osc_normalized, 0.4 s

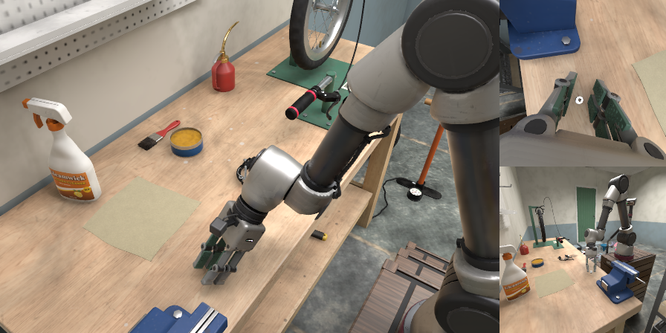R 396 -527 36, 50 -26 -83, -47 -88 -1, 32. Camera 763 -185 755, -62 -42 -67, -57 82 0

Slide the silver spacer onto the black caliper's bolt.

[0.002, -0.002, -0.031, 0.000, 0.000, 0.000, 0.50]
